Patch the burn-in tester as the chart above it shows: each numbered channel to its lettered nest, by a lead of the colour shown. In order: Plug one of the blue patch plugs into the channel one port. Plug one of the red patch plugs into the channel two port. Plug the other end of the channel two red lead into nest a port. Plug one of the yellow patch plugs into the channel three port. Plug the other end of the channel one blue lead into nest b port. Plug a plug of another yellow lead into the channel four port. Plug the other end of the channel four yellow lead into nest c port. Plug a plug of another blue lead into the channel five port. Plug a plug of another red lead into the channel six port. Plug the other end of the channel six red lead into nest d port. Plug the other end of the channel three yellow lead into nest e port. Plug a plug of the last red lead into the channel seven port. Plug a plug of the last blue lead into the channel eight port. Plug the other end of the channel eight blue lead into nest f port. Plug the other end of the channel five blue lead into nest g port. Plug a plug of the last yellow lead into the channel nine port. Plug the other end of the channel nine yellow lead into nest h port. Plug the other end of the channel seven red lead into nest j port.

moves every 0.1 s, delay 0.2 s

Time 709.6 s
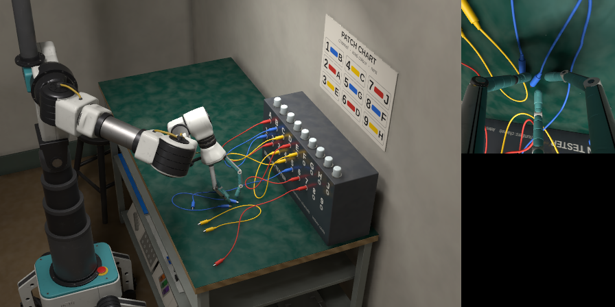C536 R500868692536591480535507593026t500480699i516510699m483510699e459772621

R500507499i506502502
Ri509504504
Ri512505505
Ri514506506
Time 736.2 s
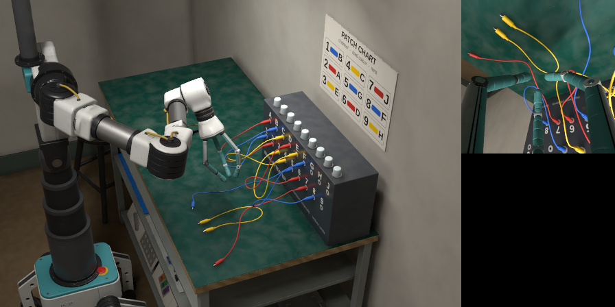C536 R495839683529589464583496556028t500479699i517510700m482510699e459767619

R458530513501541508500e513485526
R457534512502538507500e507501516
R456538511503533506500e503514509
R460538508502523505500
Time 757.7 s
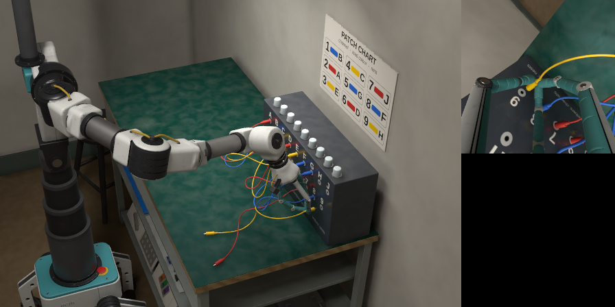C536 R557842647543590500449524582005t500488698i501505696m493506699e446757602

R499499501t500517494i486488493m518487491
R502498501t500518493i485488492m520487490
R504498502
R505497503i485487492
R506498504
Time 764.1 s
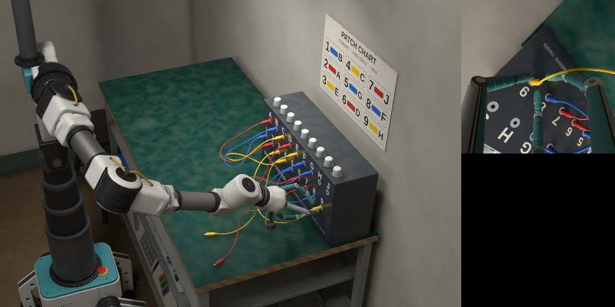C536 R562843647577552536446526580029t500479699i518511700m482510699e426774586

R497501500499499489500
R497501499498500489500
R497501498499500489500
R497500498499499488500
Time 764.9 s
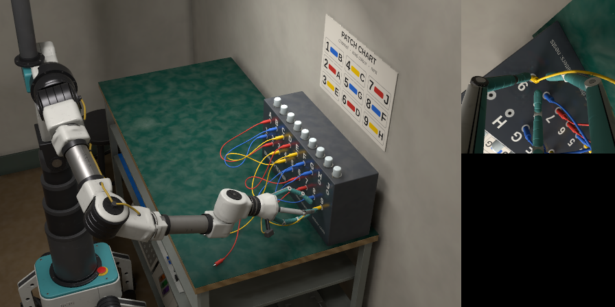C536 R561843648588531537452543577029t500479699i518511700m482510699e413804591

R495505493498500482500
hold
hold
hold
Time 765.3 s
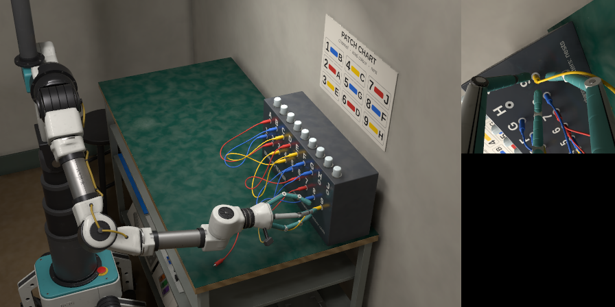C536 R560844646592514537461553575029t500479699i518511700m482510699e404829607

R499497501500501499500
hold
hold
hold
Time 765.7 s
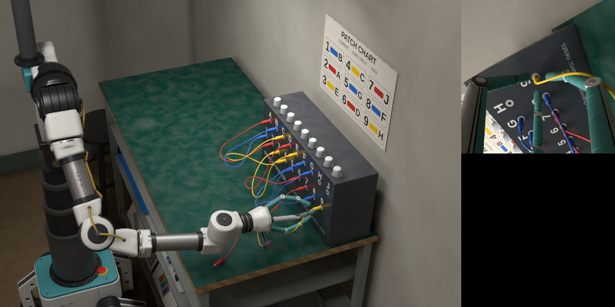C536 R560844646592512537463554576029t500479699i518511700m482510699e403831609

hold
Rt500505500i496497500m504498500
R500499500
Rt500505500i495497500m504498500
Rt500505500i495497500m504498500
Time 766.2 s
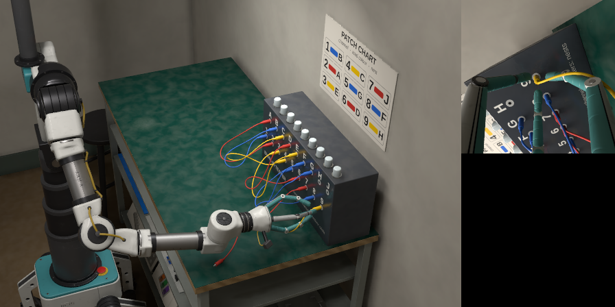C536 R560844646592512536463554576024t500482699i516510700m484509699e403831610

R499498501t500505500i495497500m504498500
Rt500505500i495497500m504498500
Rt500505500i495497500m504498500
Rt500505500i495497500m504498500
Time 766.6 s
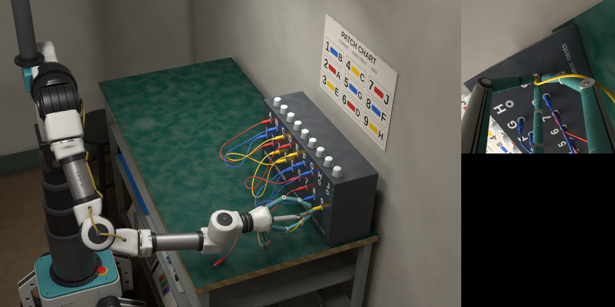C536 R560844646592512536463554576011t500489699i510506700m489507699e403831610

Rt500505500i495497500m504497500
Rt500499500i495497500m499500500
Rt500508497i491495496m508494497
Rt500519492i477487488m523486489
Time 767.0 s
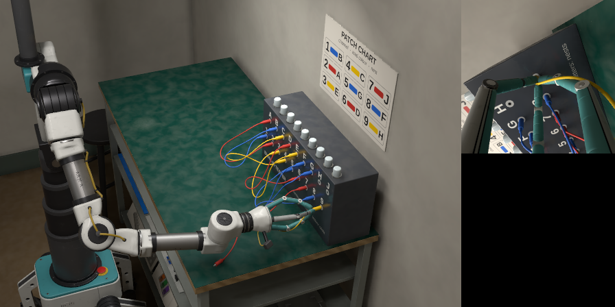C536 R560844646592512536463554576003t500493700i506503700m491505700e403831610

Rt500524490i473484485m528484486
hold
hold
Rt500518492i477487487m523485488
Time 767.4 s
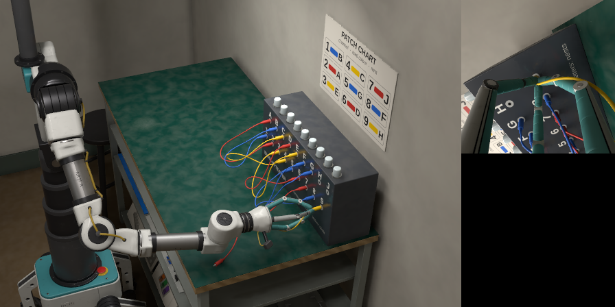C536 R560844646592512536463554576000t500495699i503502699m493506699e403831610

Rt500505496i492496494m510492494
Rt500490500i508505499m495501499
Rt500485501i514509500m490504500
Rt500485502i515510502m489506501
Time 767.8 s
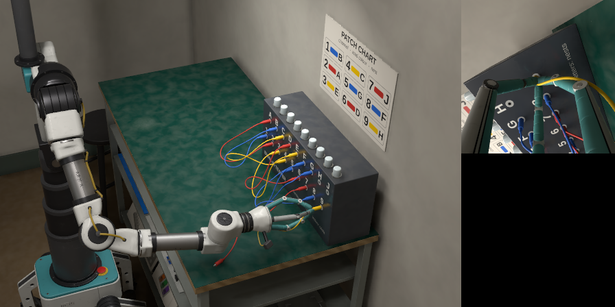C536 R561844646592512536463554576001t500494698i504501698m492506699e404831610

Rt500492501i513508502m493504501
Rt500499500m498501501
hold
hold
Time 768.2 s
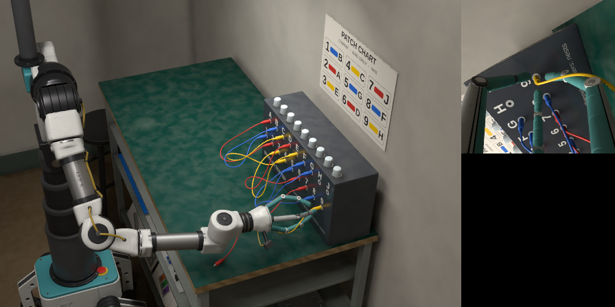C536 R560844646592512536463554576031t500478700i520512700m482510699e403831610

Ri500500499
Ri499499500
Ri498499500
Ri498498500
R498498501i497498500
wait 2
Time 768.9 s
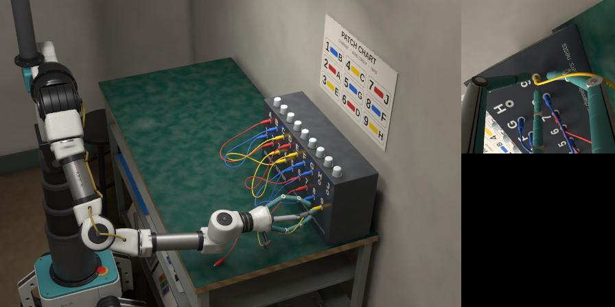C536 R560844646592512536463554576030t500479699i520512700m482510700e403831610

hold
R498497501t500505500i495497500m505497500
R498496501
R499495501t500505500i495497500m505497500
R499496501t500505500i495497500m505497500
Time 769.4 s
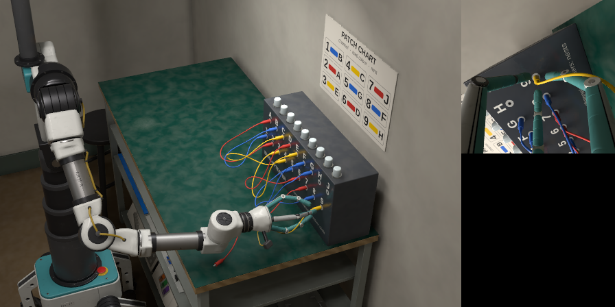C536 R560844646592512536463554576023t500482699i516509700m484509700e403831609

Rt500505500i495497500m505497500
Rt500505500i495497500m505497500
Rt500505500i495497500m505497500
Rt500505500i499499500m505497500
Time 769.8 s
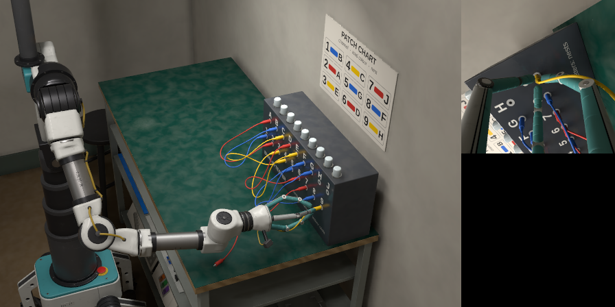C536 R560843646592512536463554576009t500489699i509505700m491505700e403831609

Rt500505500m501499499
Rt500501499i496498498m504498498
Rt500512495i482490492m517490492
Rt500522489i469482484m530483484
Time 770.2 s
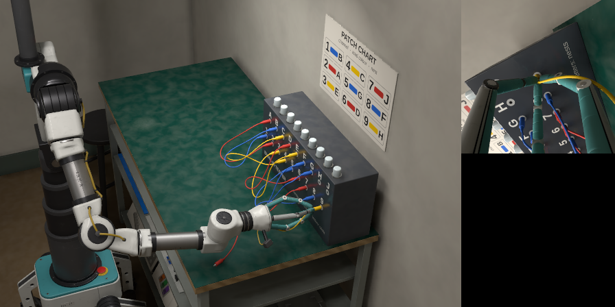C536 R560843646592512536463554576001t500494699i507504700m494503699e403831609

Rt500529486i461478477m538478477
hold
hold
Rt500523489i466481481m533483481
Rt500508496i483490491m516493492
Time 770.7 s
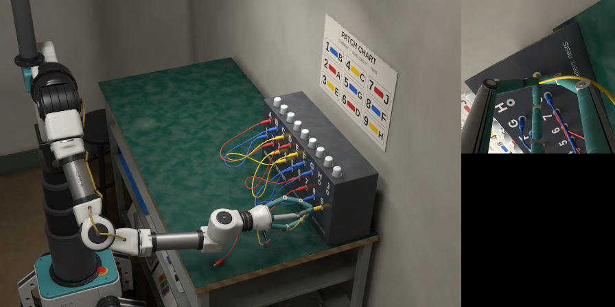C536 R560843646592512536463554576000t500496698i507504699m495501699e403831609

Rt500490500i503502498m495505499
Rt500484502i511507500m488510501
Rt500483502i512508500m486512501
Rt500492501i510506501m490507501
Rt500499500m497502500
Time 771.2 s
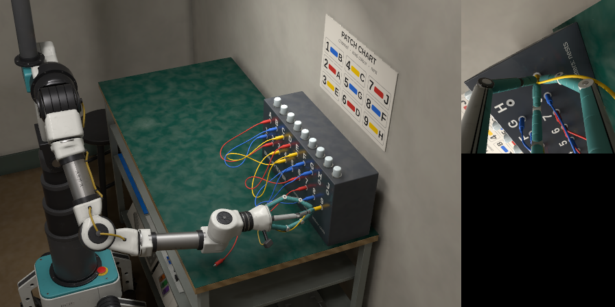C536 R560843646592512536463554576024t500480699i516509699m484509699e403831609

Ri501500500m501499500
Ri500500501
Ri499499501
hold
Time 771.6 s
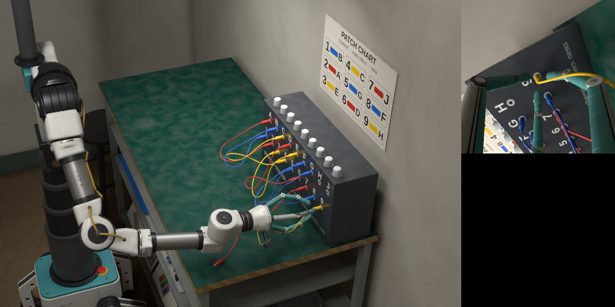C536 R560843646592512536463554576030t500479699i520511700m482510699e403831609

Ri498499499
Ri499499499
hold
R499499500
R498500500
R498501500
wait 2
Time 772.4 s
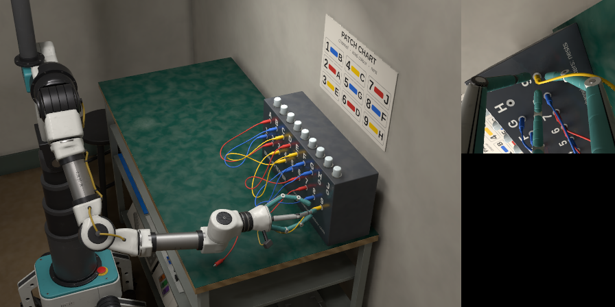C536 R560843646592512536463554576028t500479699i518510699m482510699e403831609

hold
Ri500500501
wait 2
R499497502t500504500i495498499m503498500
Ri495497499
R499496502t500504500i495497499m503498500
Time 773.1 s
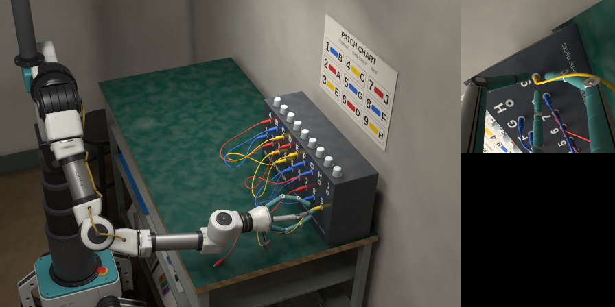C536 R560844646592512536463554576028t500480699i518510700m482510699e403831610

R499497502t500504500i496498500m503498500
Rt500504500i497498500m503498500
R499498501t500504500i497498500m503498500
Rt500504500i497498500m503498500
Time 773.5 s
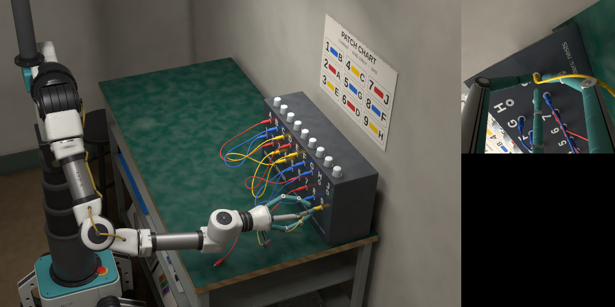C536 R560843647592512536463554576015t500486699i511506699m487507699e403831609

Rt500504500i497498500m503498500
Rt500504500i497498500m503498500
Rt500504500i497498500m504498500
Rt500499500i501500500
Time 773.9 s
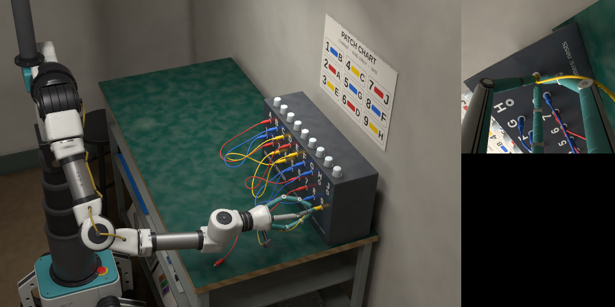C536 R560843647592512536463554576007t500491699i508505699m490505699e403831609

Rt500499500m504498500
Rt500505498i494496498m505497498
Rt500517494i480489492m518490492
Rt500522491i473485487m525486487
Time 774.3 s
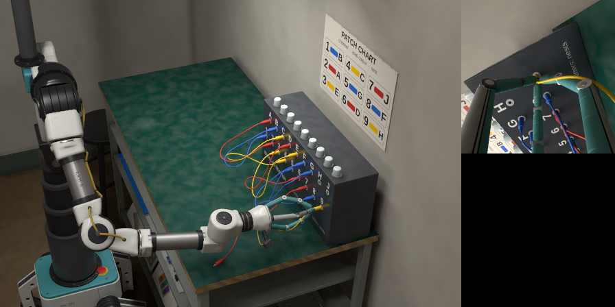C536 R560843647592512536463554576002t500492699i507504699m494503699e403831609

Rt500521491i474485486
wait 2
R498498501
hold
R499498502501500500500
R501498502502500501500
hold
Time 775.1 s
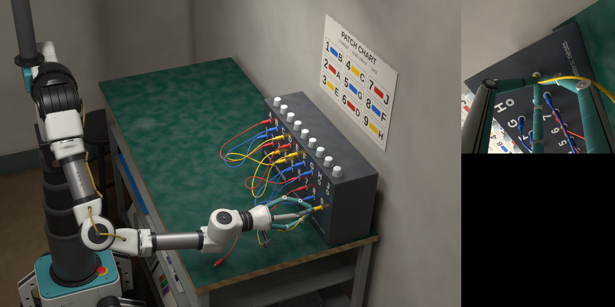C536 R560843647592512536463554576000t500494698i507504699m495503699e403831609

hold
R501498502501500500500t500523490i470483484m527484485
Rt500525488i467481481m530482482
Rt500528487i464479479m534480480
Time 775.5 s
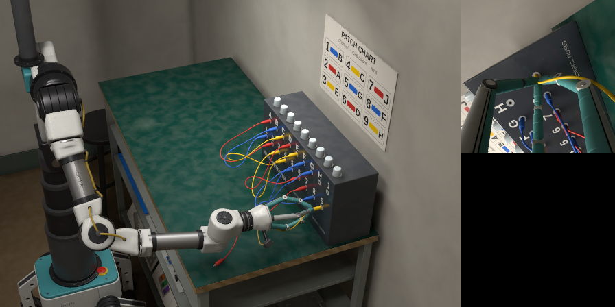C536 R560843647592512536463552577000t500494698i507504699m495503699e404831609

hold
hold
R501497501503500501500
R502497502506500502500
R504497502512500505500
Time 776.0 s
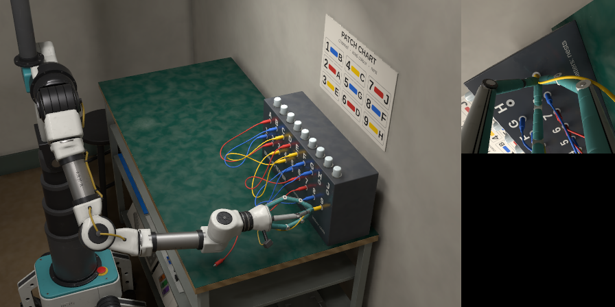C536 R560843647592512537463552577000t500495698i507504699m495503698e404831610

R505497503516500506500
R506497503519500508500
R507498504520500508500
R508498504520500508500
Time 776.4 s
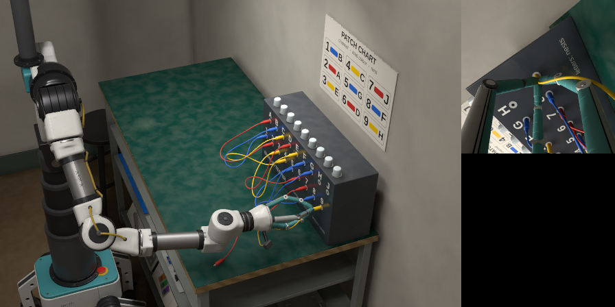C536 R561843647592511538461540583000t500495698i507504699m495503698e405830609

R508498504518500507500
R509499505516500506500
R509499505514500505500
R510499506512500505500
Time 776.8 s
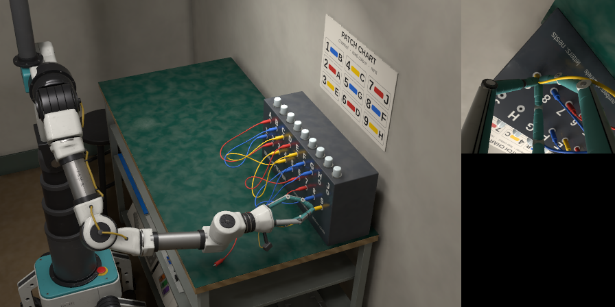C536 R561843647591511540458519589000t500495698i508504699m496503698e406828608

R510499506510501504500
R510499506507501503500
hold
R509500507502500501500
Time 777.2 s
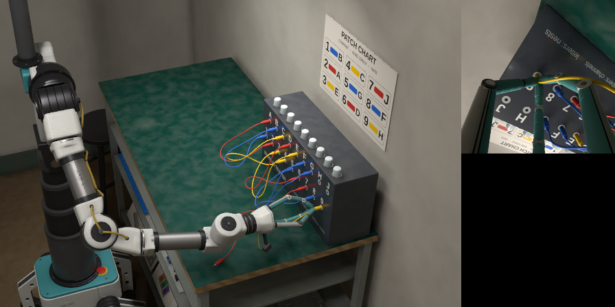C536 R561843647590510541458505591000t500496697i508504699m497504697e407828608

hold
hold
hold
R502500504t500523490i465482482m527482485
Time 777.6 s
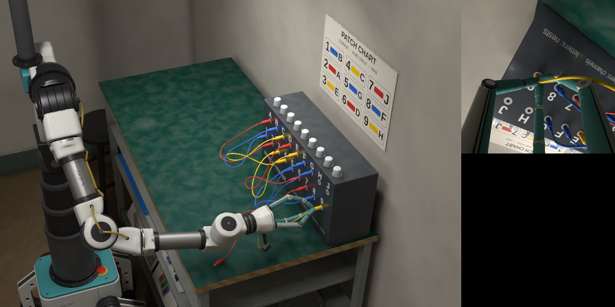C536 R561843647590510541458502591000t500496697i509503699m498504697e407828608

R497500502t500507496i482492491m511491494
R496500501t500490501i501503499m491503501
R496499501t500484502i509508500m484507502
Rt500484503i511509502m484508503
Rt500491502m490505502
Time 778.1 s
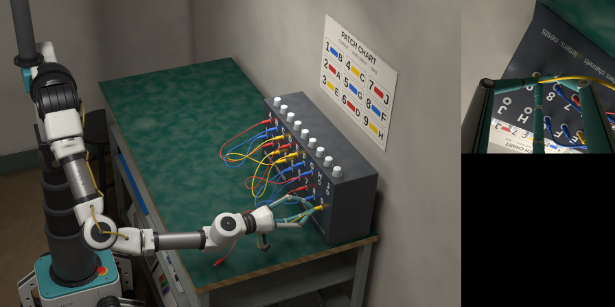C536 R561843647590510542458502591005t500490698i509503698m494504697e406828607

Rt500499500i503502500m498501500
Rm501500500
Ri499499500
hold
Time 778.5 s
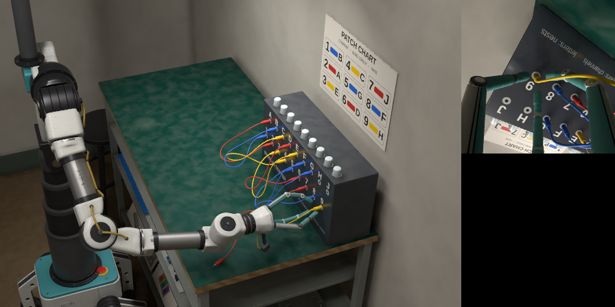C536 R561843647590510542458502591030t500478699i519511699m482511699e405828607

Re501504506
Re501508510
Re501511514
Re501513516
Re502514518
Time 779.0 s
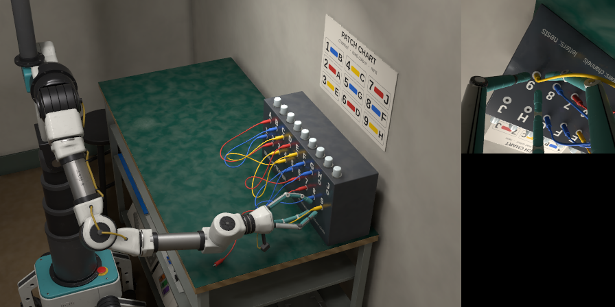C536 R561843647590510541458502591029t500479699i518510700m482511700e405830609

Re502515521
Re502516524
Re503516527
R499497500499500503500t500501500e504506511
